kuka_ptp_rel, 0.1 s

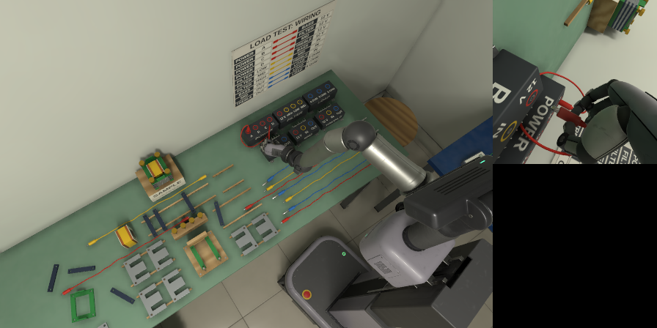R joints 112 -6 12 95 10 55 -84, 623 -71 92, 73 -52 -45, 60 80 5, 1, tips 15 28 90, 16 47 92, 6 37 53, -8 36 47. Torso joints 797. Base. Camera 232 446 1329, 28 -28 -92, -69 -72 1

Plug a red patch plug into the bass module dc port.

PTP_REL {A1 -0.26, A2 -0.10, A3 -0.06, A4 -0.23, A5 0.01, A6 0.03, A7 0.05}
GRIP(0.0)
